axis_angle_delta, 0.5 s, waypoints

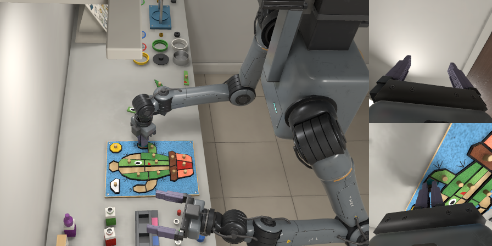R 449 -225 37, 0 0 -100, -64 77 0, 11. L 428 296 399, 97 -26 -3, 26 97 0, 94. Base. Camera 486 907 1470, -11 -65 -75, -99 8 8

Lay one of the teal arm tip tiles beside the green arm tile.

right position: 0.1 0.0 -0.9; gripper: 0.0
